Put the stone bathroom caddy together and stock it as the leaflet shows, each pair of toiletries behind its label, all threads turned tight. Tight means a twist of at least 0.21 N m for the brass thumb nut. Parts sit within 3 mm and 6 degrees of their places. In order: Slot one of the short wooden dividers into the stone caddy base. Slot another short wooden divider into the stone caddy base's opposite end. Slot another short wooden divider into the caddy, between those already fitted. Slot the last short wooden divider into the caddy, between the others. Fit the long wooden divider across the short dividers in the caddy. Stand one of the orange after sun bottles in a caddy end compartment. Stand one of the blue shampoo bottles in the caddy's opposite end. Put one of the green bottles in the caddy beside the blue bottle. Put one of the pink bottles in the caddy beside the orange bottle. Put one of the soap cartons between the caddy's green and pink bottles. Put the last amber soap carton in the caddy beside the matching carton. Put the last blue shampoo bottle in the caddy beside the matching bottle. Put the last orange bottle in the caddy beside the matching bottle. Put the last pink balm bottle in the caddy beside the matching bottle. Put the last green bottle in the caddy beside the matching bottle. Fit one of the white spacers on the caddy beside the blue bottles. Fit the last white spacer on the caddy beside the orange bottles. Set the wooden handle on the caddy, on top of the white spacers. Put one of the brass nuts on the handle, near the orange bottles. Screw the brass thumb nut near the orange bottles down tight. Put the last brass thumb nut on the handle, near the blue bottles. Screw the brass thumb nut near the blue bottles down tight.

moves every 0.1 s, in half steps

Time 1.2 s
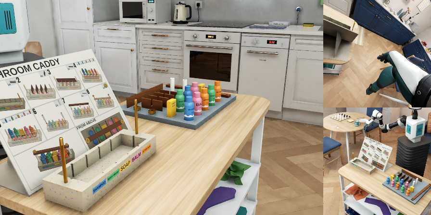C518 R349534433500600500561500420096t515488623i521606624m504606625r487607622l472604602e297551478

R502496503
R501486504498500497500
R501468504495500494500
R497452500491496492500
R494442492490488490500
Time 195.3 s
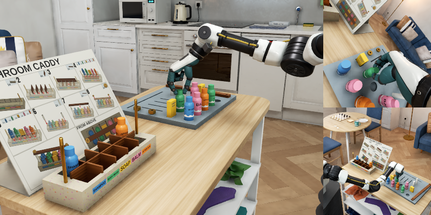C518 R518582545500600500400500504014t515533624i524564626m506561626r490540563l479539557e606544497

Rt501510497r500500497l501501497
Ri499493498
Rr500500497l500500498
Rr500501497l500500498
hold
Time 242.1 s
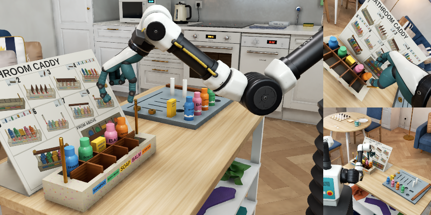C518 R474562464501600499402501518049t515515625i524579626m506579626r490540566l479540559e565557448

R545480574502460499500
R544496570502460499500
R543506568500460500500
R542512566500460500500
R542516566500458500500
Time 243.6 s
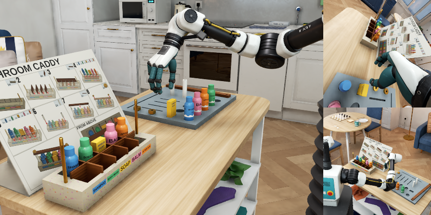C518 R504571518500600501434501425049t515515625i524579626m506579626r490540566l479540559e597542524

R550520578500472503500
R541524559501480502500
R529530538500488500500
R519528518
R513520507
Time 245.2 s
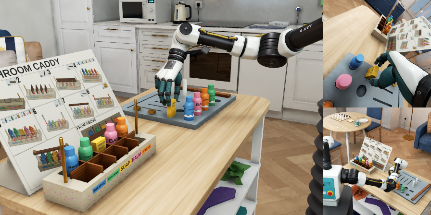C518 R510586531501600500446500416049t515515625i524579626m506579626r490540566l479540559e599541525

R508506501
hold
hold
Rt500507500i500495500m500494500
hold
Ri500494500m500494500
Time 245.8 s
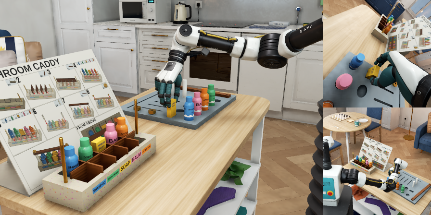C518 R510587531501600500446500416040t515519625i524575626m506575626r490540566l479540559e599542525

Rt500505500i500494500m500494500
Rt500505500i500494500m500494500
Rt500501500i500499500m500499500
Rt500506498i499498499m500498498r500500499
Rt501511498i499496499m500496498r500500497l500500498
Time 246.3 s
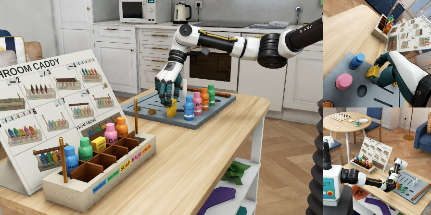C518 R510587531501600500446500416035t515522625i524571625m506571625r490540566l479540559e599542525

Rt501514497i499494499m500493498
Rr500500497l501500497
Rt501513497i499492498m500492498r500500497
Rl501501498
Rr500500497l500500498
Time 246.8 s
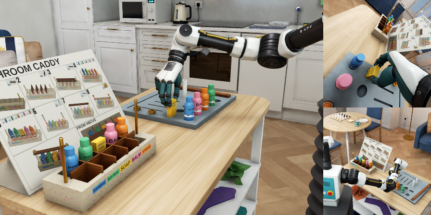C518 R510588531501600500446500416033t515522624i524570625m506570626r490540561l479540556e599542525

hold
R510488503t501514497i500494499m500494498r500501497l500500498
R510474503
R508458494r500501497l500501498
R507446479
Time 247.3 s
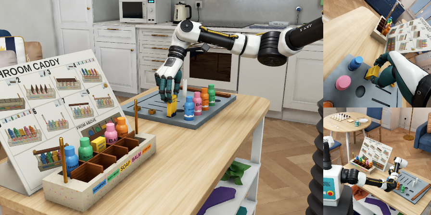C518 R510582530500600500446500416033t515522624i524570625m506571626r490541558l478541553e599540526

R507448454
R505460425501500502500r500501499l500501498
R498474403
R491480391501498502500
R486480384498498501500r499502499
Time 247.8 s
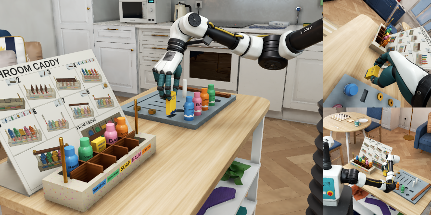C518 R509575511500600501447501415033t515522624i524570625m506571626r490542556l478542551e599543524

R482480382498496501500
R477482386
R472482385500496500500
R468482388500496500500
R463482387500496500500
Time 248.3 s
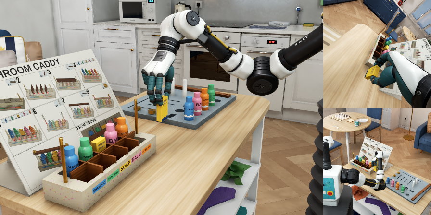C518 R500570481500600500450500414033t515522624i524571625m506571626r490543556l478542550e584558502

R457482389500496500500
R452482390500496500500
R449482392500494500500
R446482395
R443482400503496500500
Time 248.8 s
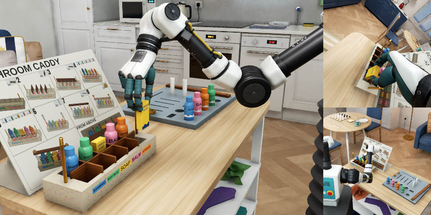C518 R487565454501600499452500412033t515522624i524571625m506571626r490543556l478542550e567558470

R438482404
R440490413501496502500
R446502428
R459518448
R477530467
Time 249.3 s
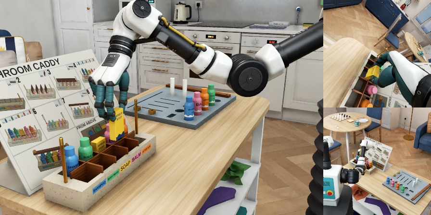C518 R473565436501600500454501411033t515522624i524571625m506571626r490543556l478542550e557545451

R491534485
R501524494
R503514498
hold
R506504498
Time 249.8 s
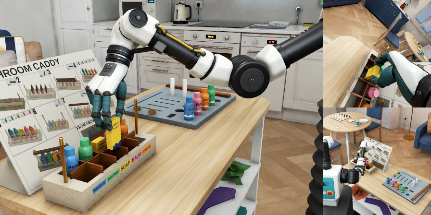C518 R472569436500600500454500411033t515522624i524571625m506571626r490543556l478542550e557546450

hold
hold
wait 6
R504506495502502499500
R502516493500506497500
R502534493
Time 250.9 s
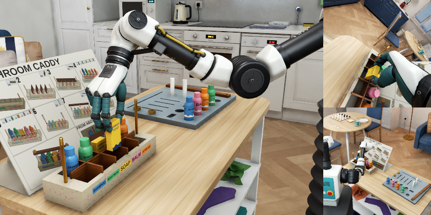C518 R471571435501600500452500412033t515522624i524571625m506571626r490543556l478542550e558546450

R504550495500502497500
R505554496502500499500
R506550498
R508540497
R508530497t502510498i499495499m499495498
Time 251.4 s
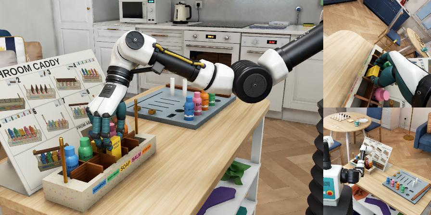C518 R471583435502600500451501413033t515522624i524571625m506571626r490543556l478542550e560549450

Rt500504500i500498500m500498500
Rt500499500i500501500m500501500
R506500498t499497500i500503500m500503500
Rt500495500i500505500m500505500
Rt500495500i500505500m500506500r500498504l500499504
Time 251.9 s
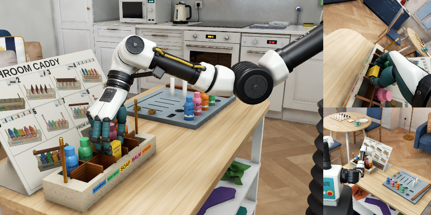C518 R471585435502600500451501413038t515520625i524573626m506573626r490543556l478542550e560550450

Rt500498500m500504500l500499503
Rm500501500r500498507l501498506
Ri499500500r500499504l501499502
Rr500500504l501498503
Rr500500502l501499503
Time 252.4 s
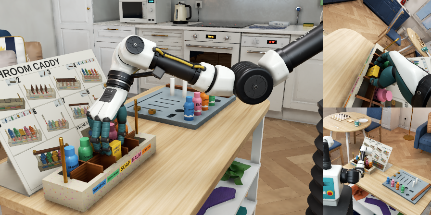C518 R471585435502600500451501413045t515517625i524577626m506577626r490541563l478539556e560550450

Rr500500502
Rr500500502
Rl500500501
R508492497r500499501
R506480498
R512470509500504500500
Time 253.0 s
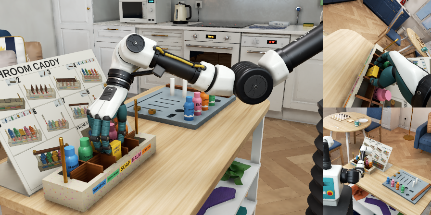C518 R471583435502600500451501413045t515517625i523577626m506577626r490540566l479538559e560550450

R520462525500510500500
R526458543500520500500
R531454557500528500500
R532458564500532500500
R531464562502534499500
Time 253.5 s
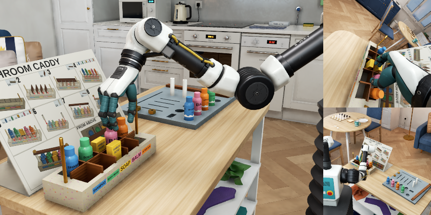C518 R477573447501600499436500424045t515517625i523577626m506577626r490540566l479538559e564556457

R527470560502536499500
R524474560502538499500
R521474562501538502500
R519472564501536502500
R518472562502534499500
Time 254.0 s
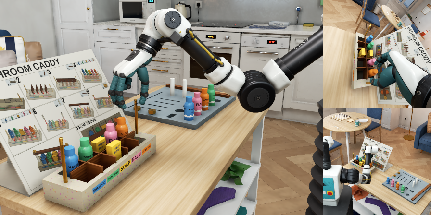C518 R482565464500600499414500448045t515517625i523577626m506577626r490540566l479538559e569561468

R517472561502530499500
R513478553502524499500
R510482545500518500500
R506486531500512500500
hold
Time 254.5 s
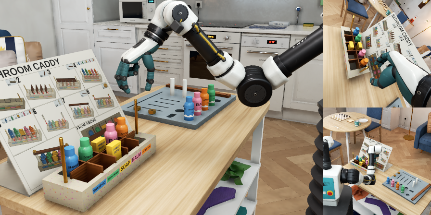C518 R484560478501600498406500467045t515517625i523577626m506577626r490540566l479538559e570559478

hold
hold
hold
hold
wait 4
B501502499
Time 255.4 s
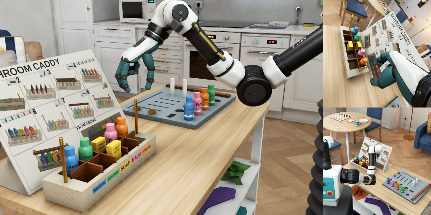C518 R484559478501600499405500467045t515517625i523577626m506577626r490540566l479538559e570559478

B504509496
B508519492
R501500489 B512530488
B515540483
B519549479
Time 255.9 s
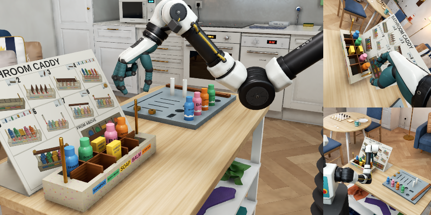C518 R483559469500600499404500471045t515517625i523577626m506577626r490540566l479538559e568559469

B521556476
B523561473
B524564471
B527565471
B529564474
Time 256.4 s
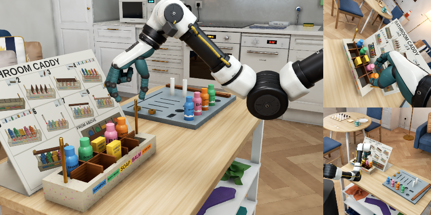C518 R480559451500600499402500480045t515517625i523577626m506577626r490540566l479538559e566558446

B529561475
B529559475
B526553477
B522548480
B517540484
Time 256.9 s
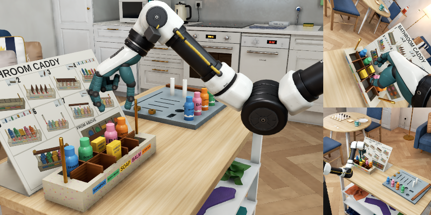C518 R473560436501600499401501489045t515517625i523577626m506577626r490540566l479538559e559558423

B513531487
B509521491
B505511495
hold
hold
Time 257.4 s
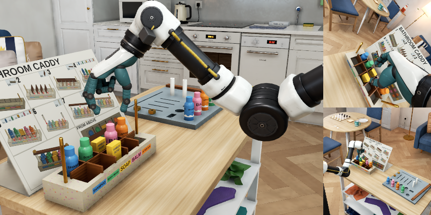C518 R471559432501600499400500491045t515517625i523577626m506577626r490540566l479538559e556558415

hold
hold
hold
hold
hold
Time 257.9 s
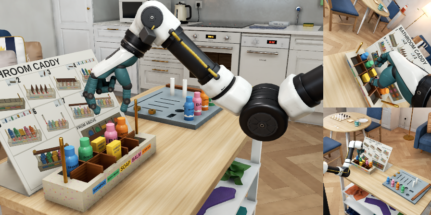C518 R471559432500600499400500491045t515517625i523577626m506577626r490540566l479538559e556558414

hold
hold
hold
R506500511500504500500
R514500527500510500500
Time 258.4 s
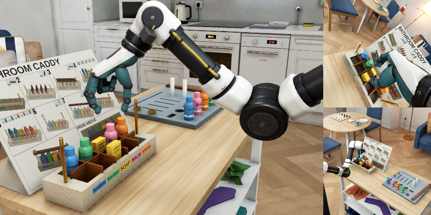C518 R472559433501600499400500492045t515517625i523577626m506577626r490540566l479538559e556558415

R521500550500518500500
R526500563500524500500
R532500574501532502500
R537502580501536502500t500505500i500495500m500494500
R537500580500540500500
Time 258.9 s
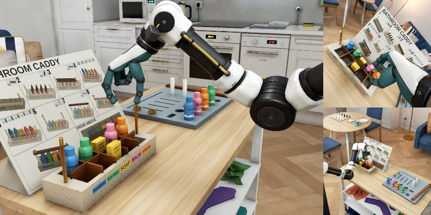C518 R479560451500600499402500517040t515519625i523574626m506574626r490540566l479538559e565557426

R537500577500540500500t500505500i500495500
R538502572502540499500t500504499m500498499l500501500
R538502569502540499500t500502500m500499500
R536500566502542499500
R538502565501542502500
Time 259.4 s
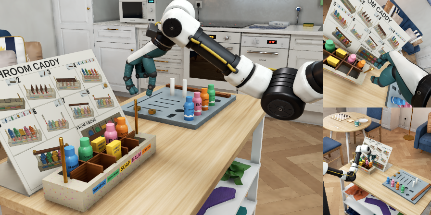C518 R488560470500600499414501551032t515523624i523571626m506570626r490540566l478539559e573554435

R538506562503542500500
R539510563502542499500
R538512562500542500500
R541512562500542500500
R542510561502540499500
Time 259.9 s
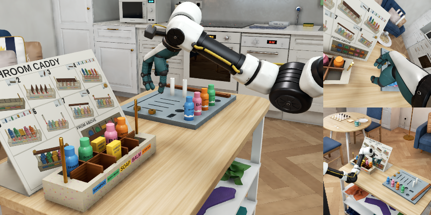C518 R498562486499600499438500579032t515523625i523571626m506570626r490540566l478539559e580552440

R543510558502540499500
R545510561502542499500
R545512561502542499500
R549512563502540499500
R553514568502540499500
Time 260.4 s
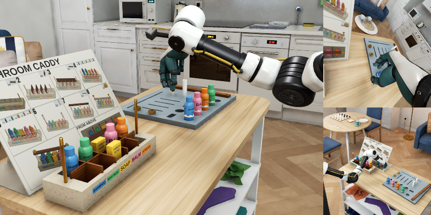C518 R509565502500600500470500595032t515523625i523571626m506570626r490540566l478539559e583549443

R558514571500542500500
R561514572500540500500
R560516567503536500500
R555520558503530500500
R540528542502520499500
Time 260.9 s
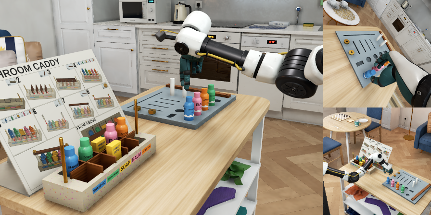C518 R523569520500600500500500600032t515523625i523571626m506570626r490540566l478539559e585545447

R527532525500510500500
R511528507500504500500
R506518501
R500510497
hold
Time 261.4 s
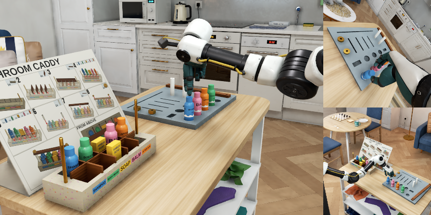C518 R525574522500600500503500600032t515523625i523571626m506570626r490540566l478539559e586546446

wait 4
R503500498
hold
hold
hold
R505514496
R506528495
R505534496
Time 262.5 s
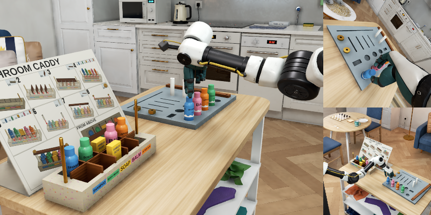C518 R525577522500600500503500600032t515523625i523571626m506570626r490540566l478539559e587547446

R503530498
R503518498
R502508496
hold
Rt500505500i500494500m500494500
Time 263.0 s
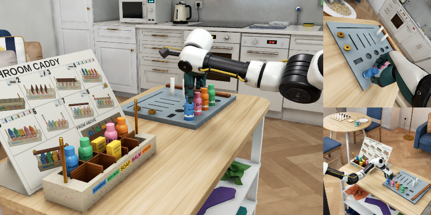C518 R525582522500600500503500600032t515523625i523571626m506570626r490540566l478539559e587548445

hold
Rt500505500i500494500m500494500
Rt500505500i500494500m500494500
Rt499505500i500494500m500494500
Rt499505500i500494500m500494500
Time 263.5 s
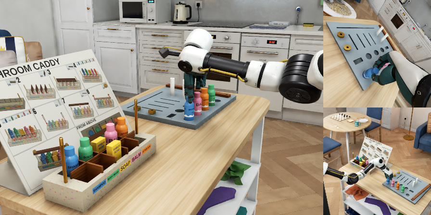C518 R525582522500600500503500600016t515530625i524562626m506560626r490540566l478539559e587548445

Rt500500499i500499499m500494499
Rt501505499i500497499m500498499
Rt501510497i499495498m500497498r500500499l501500499
Rt501513497i499494499r500500497l501500497
Ri499494498m500496498
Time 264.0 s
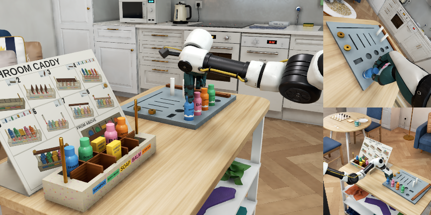C518 R525582522500600500503500600014t515530625i524561626m506559626r490540565l479539558e587548445

Rr500500497
Ri499493498r500500497l501500498
Rl501501498
Rr500500497l500501498
Rr500501497l500500498
R502492499
R502478499r500501498l500501498
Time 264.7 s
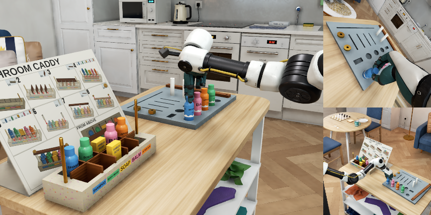C518 R525581522500600500503500600014t515531625i524561626m507559625r490540559l479540553e587548445

R498462491t501512497r500501498l500501498
R491450479
R478450456t502513497i498492498m499495498r500501499l500501499
R464462431t502514496i498492497r500501499
R450476410500498500500i498491497m500494497
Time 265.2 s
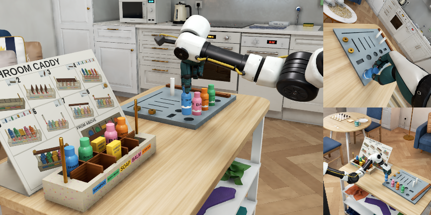C518 R521571514500600500503500600014t515531625i524561626m506559625r490542557l478542551e585548445

R445480403r500501499
R444480402500498500500
R444478399
R444480399500498500500
R444480399499496498500
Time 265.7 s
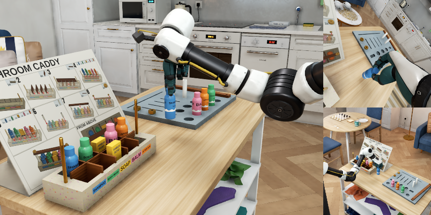C518 R507566490499600500502500600013t515531625i524561626m507558625r490543556l478542551e571555432

R443480400
R443478400
R444480399500498500500
R445482401
R445484401500498500500
